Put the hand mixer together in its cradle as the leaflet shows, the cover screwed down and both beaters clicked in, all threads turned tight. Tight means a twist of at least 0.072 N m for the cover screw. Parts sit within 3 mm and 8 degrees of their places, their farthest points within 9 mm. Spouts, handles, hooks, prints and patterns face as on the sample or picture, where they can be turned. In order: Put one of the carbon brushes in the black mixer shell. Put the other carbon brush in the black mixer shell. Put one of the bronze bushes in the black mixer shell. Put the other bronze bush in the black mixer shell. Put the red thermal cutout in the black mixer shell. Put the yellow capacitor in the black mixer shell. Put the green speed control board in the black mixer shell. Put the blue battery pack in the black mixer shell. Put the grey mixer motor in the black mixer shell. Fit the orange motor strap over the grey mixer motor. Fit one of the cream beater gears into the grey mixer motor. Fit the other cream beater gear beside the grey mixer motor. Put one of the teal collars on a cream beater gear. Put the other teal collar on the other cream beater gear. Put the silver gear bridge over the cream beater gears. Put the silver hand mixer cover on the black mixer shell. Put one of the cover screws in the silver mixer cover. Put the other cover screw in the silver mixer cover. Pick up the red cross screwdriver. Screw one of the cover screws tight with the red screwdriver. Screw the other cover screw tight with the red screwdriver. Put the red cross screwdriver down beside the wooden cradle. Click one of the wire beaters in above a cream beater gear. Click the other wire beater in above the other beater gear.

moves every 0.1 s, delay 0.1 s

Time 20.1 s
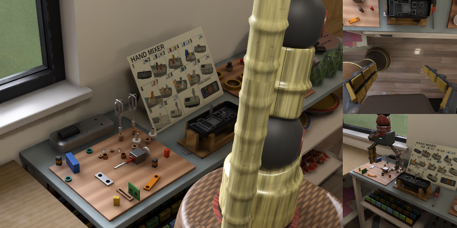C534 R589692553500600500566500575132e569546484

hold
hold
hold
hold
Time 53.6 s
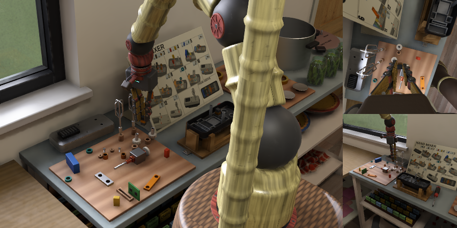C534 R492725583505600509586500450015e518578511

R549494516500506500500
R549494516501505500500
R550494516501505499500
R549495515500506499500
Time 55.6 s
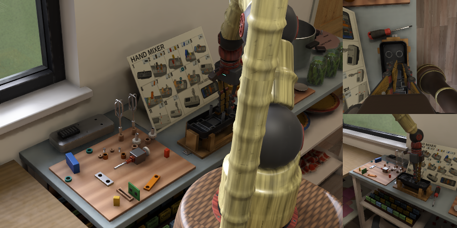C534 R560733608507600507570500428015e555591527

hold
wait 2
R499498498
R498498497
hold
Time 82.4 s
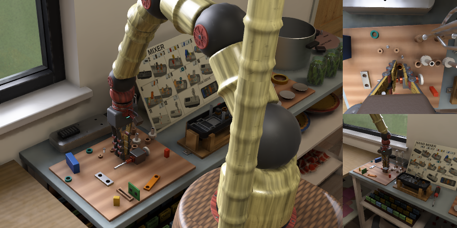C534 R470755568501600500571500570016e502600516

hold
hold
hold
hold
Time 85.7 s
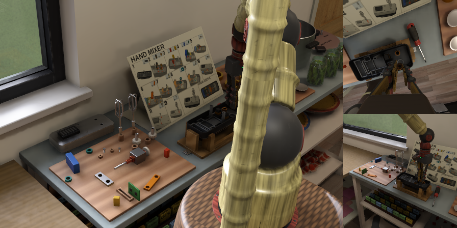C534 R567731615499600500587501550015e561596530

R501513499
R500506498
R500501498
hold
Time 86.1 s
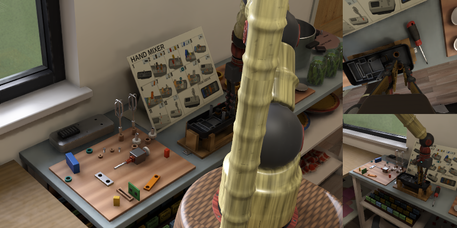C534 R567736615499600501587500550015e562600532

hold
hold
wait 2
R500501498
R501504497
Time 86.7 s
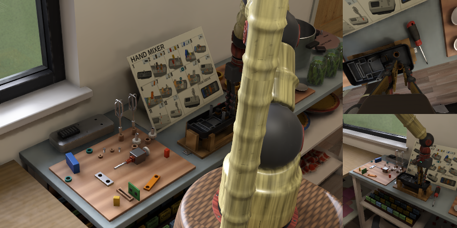C534 R567737615499600501587500550015e562601532

R501506497
R500505498
R500504499
R500506498
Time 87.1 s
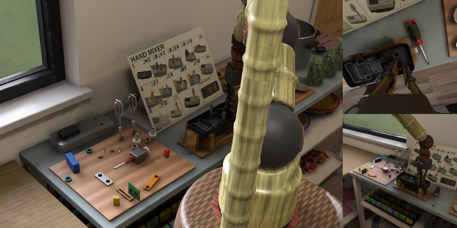C534 R567739614499600501587500550015e562602533

hold
R500506498
hold
hold
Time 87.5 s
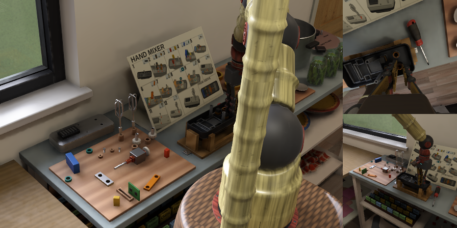C534 R567739615499600501587500550015e562603533

R500503497
R500501497
hold
hold
R500499497500500499510
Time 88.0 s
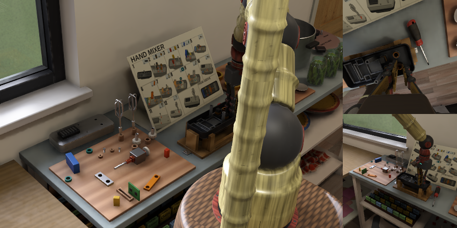C534 R567739615499600501587500550015e562603533

R500498497500500499508
hold
hold
hold
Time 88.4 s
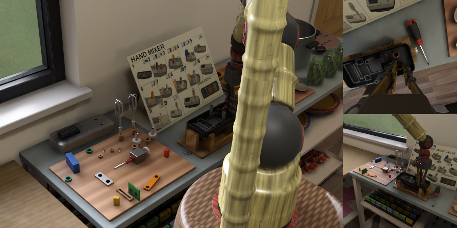C534 R567740614500600501587500550023e561602533

hold
R500497499
hold
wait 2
R500493499500501500500
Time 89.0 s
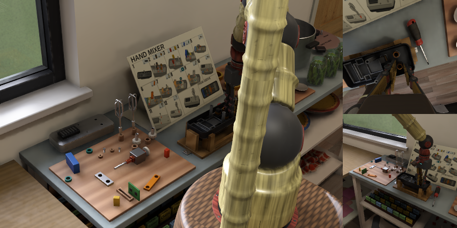C534 R567739614500600501587500550023e561602533

R500488499500502500500
R500486499500505500500
R500489498500509500500
R499493498500512500500
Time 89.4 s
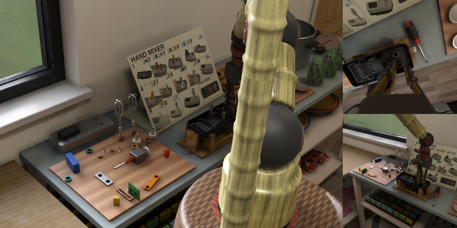C534 R567735615500600501590499543023e561599532

R499495498499513500500
R500496499499512500500
R500498499500509500500
R500503499500505500500
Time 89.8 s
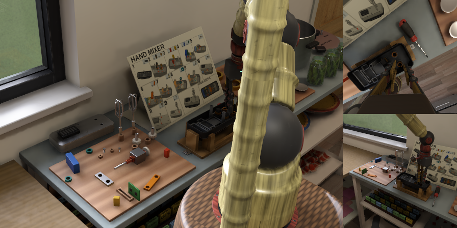C534 R567734615500600500596500528023e561599532

R500507498
R500505498
R500500499
hold
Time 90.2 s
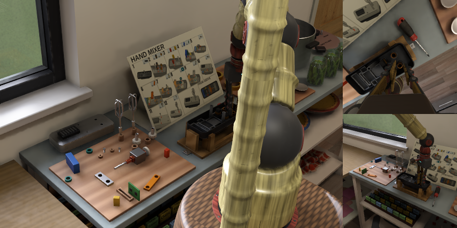C534 R567737615500600499597500526023e561601532

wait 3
R500498499500500500477
hold
hold
R500498498
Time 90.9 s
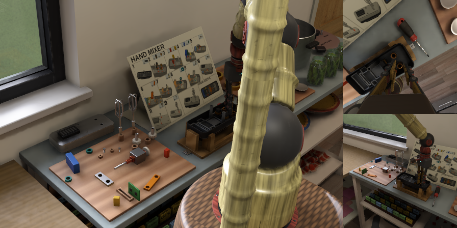C534 R567737615500600499597500526020e561601532

hold
hold
hold
hold
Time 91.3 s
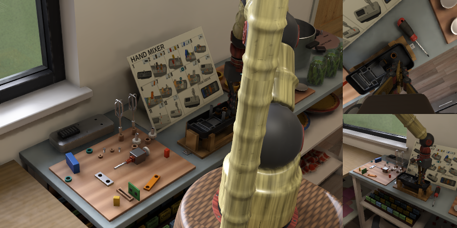C534 R567737615500600499597500526000e561601532

hold
hold
R500502498
R500505498
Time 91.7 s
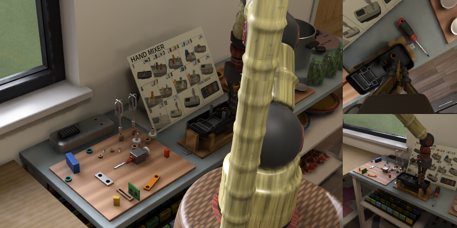C534 R567737615500600499597500526000e561601533

R500506498
R500505499
R500508498
R500510498
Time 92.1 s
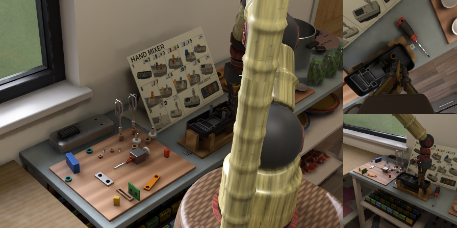C534 R567738615500600500597500526000e561603533

R500512497
R500513497
hold
hold
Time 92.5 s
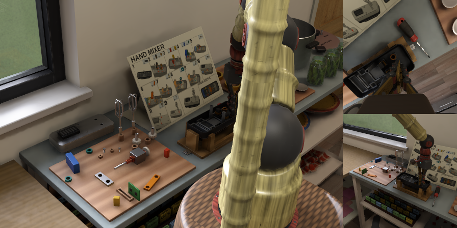C534 R567739615500600500597500526000e561604534

hold
R500503496500500500524
R500494495
R497479494500502500500
R492464492501504500500
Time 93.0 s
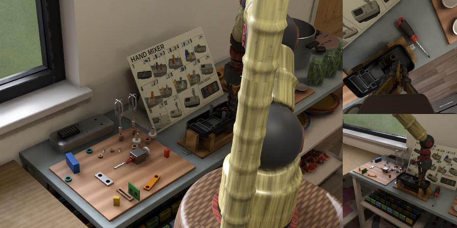C534 R567738615500600499597500525005e561601532

R482461484501508500500
R472469476500513500500
R465483474499516500500
R464494475499517500500
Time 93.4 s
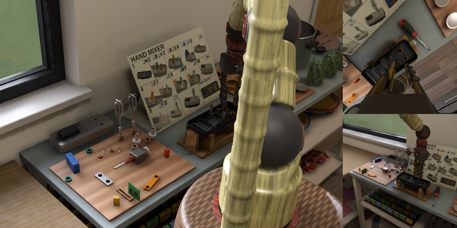C534 R558724608501600501599499511030e555586525

R464502474499518500500
R465501475500518501500
R465501473500517501500
R464501472500517500500
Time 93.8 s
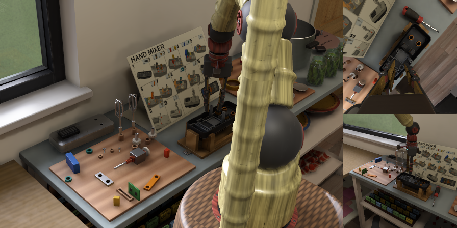C534 R543725597501600500599500484030e547581521

R463503472500518500500
R464504474500518501500
R465506474499517501500
R465506474499517501500
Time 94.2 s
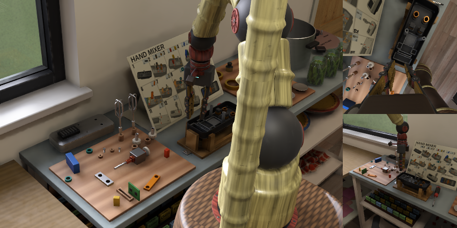C534 R527727585501600501591500459030e538578517

R465507473500517500500
R466507475500516500500
R472511478500514501500
R479516483500511501500
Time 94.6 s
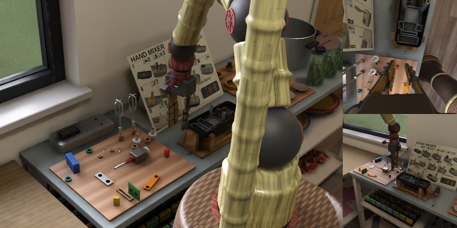C534 R512731575501600500579499438030e529578513

R487520489500507501500
R493522494
R497520497500501500500
R499514498
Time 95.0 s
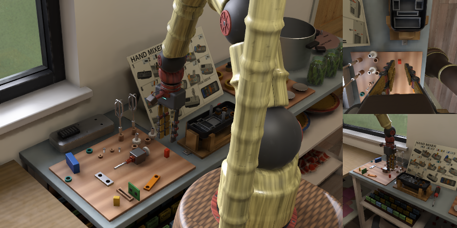C534 R507741571501600500573499431030e526584516

R500506498
hold
Re499502507
hold
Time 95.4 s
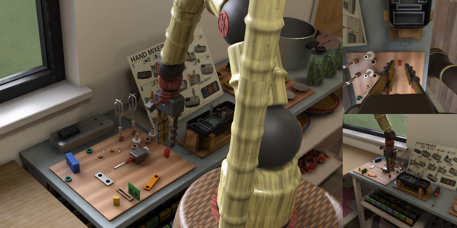C534 R507744571501600500573499431030e525586517

R500499499
hold
hold
hold
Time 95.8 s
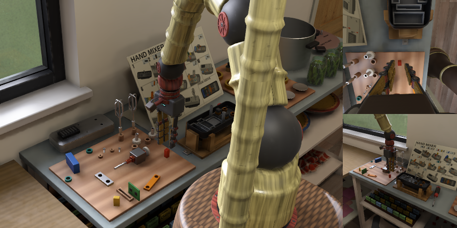C534 R507744571501600500573499431030e525586517

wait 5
R500503499500500501500
R500508499
R500512499
R500512499
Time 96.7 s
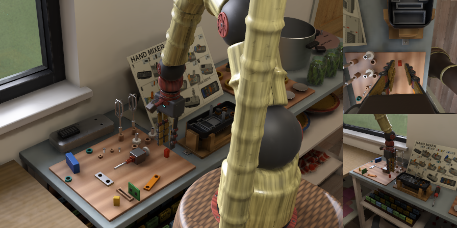C534 R507747571500600500573500431030e525588519

R500510498500499500500
R500507498
hold
hold
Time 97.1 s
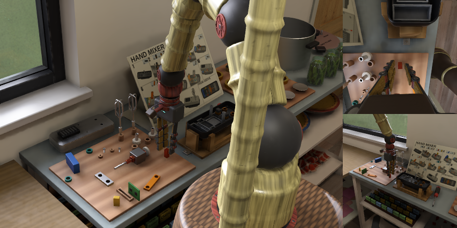C534 R507751571500600499573500432030e525591520

hold
hold
R500499499501500500478
hold
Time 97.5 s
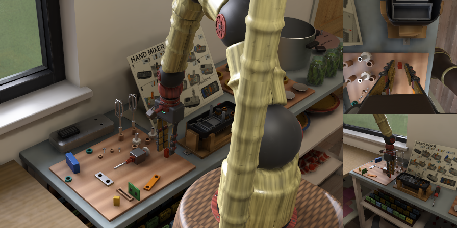C534 R507751571500600500573500432030e525591520

hold
hold
hold
hold
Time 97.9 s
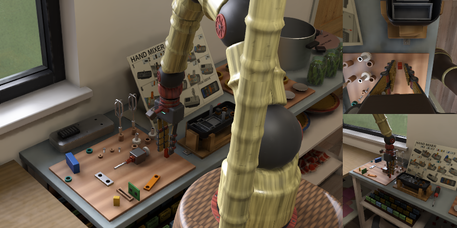C534 R507751571500600500573500432017e525591520

hold
hold
hold
hold
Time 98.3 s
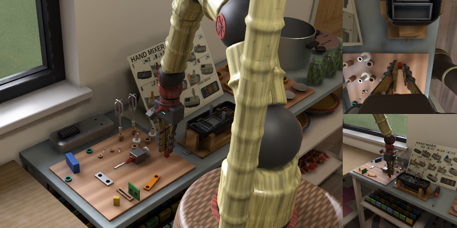C534 R507751571500600500573500432013e525591520

hold
hold
R502490499
R505481501
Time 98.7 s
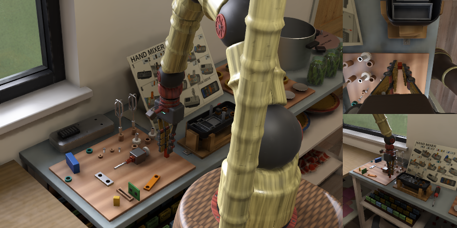C534 R507750571500600500573500432013e525590519

R514474506500501500500
R524470510
R532466514499501500500
R536463517
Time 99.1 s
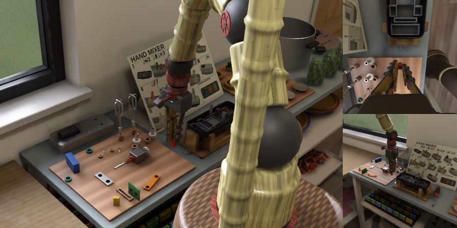C534 R515740575500600500573501431013e529585518

R539466518500501500500
R541470519500502500500
R543476520
R542482520500501499500
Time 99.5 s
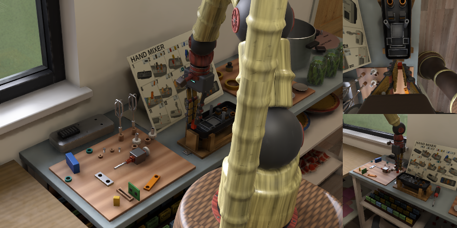C534 R534726585499600500571501430013e543577517

R537491517500501499500
R529499513500501499500
R519508507
R510513503
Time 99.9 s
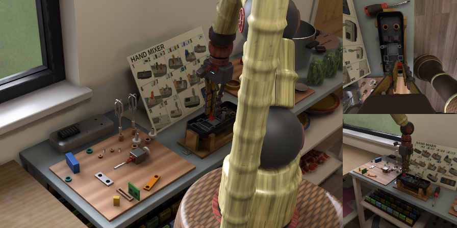C534 R547726592499600499570500429013e550579520

R504516500
R501513499
R500507498
hold
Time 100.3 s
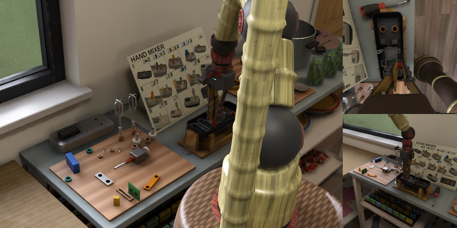C534 R548732592500600499570500429013e551584522

hold
hold
hold
hold
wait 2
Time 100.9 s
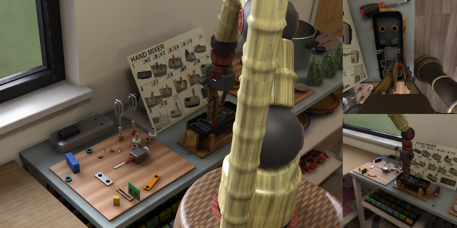C534 R548732592500600499570500429013e551583522

R499500499500501500500
R499503499
R499505499
R500505499
R500505499
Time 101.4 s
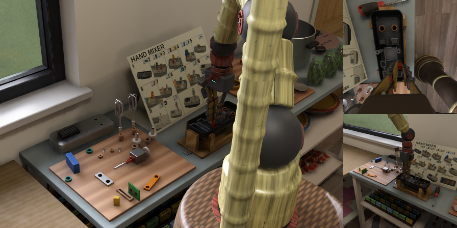C534 R548734592500600499569500428013e551585523

R500504498
R500505498
R500505499
hold
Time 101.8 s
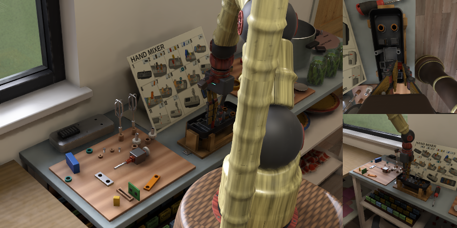C534 R548736592500600499570500428013e551587524

hold
R500499499501500500510
R500498499501500500506
hold
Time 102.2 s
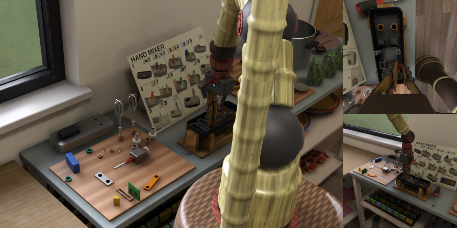C534 R548736592500600500570500428013e550587524

hold
R500498498
hold
hold
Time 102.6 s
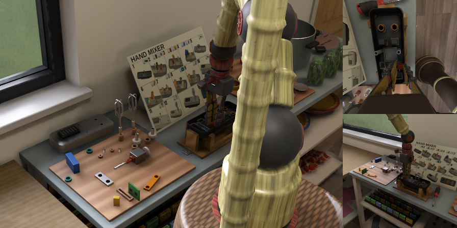C534 R548736592500600500570500428019e550587524

hold
hold
R499490497
R496483495500499500500
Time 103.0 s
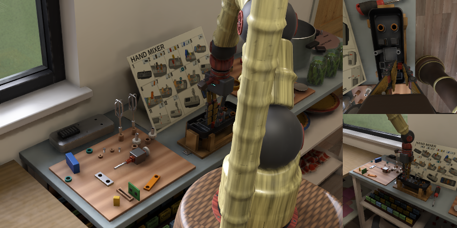C534 R548735592500600500570500428019e550586523

R486482486500496500500
R475489473500493500500
R467494465500491500500
R463498462500489500500
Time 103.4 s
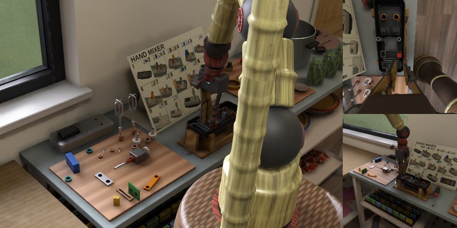C534 R540731584500600500575500433019e547580519

R462500460499489500500
R462501460499489500500
R462501460500489501500
R462501460500489501500
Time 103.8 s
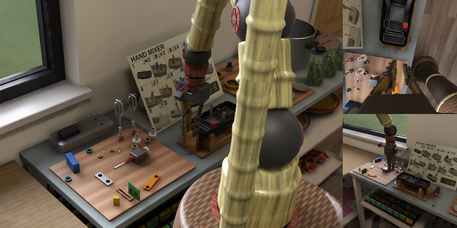C534 R522732565500600500586500448019e535573510

R461501460500489500500
R461502460499488500500
R461503460499488501500
R462503460500489501500
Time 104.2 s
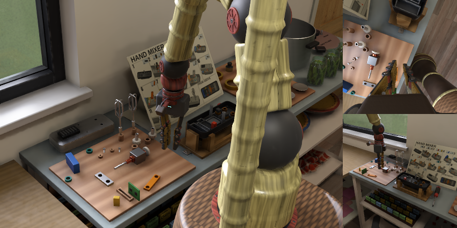C534 R505733548501600500593499464019e524571503

R462503460500489501500
R462504460499489501500
R462505460499489501500
R462505460500489500500
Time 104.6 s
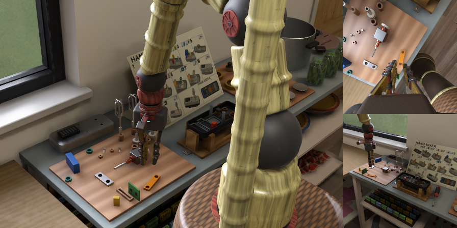C534 R489735530501600500598499480019e512570495

R461505460500489500500
R462506462499489501500
R468507467499491501500
R475509474499493501500
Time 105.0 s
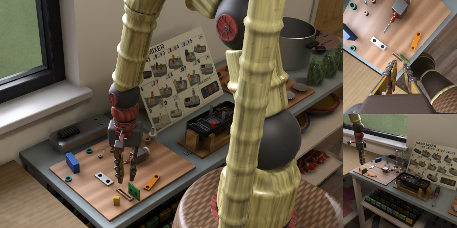C534 R474738514501600501600499496019e500572486

R486512484499496501500
R495513494500498501500
R500508500
hold
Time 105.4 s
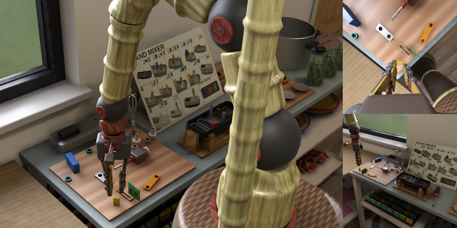C534 R470744510501600500600499500019e495576486

hold
hold
hold
R501499500
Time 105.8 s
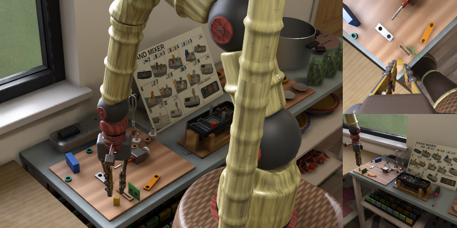C534 R470744510501600500600499500019e495576486

hold
R502500501
hold
Re496500507
R501498500
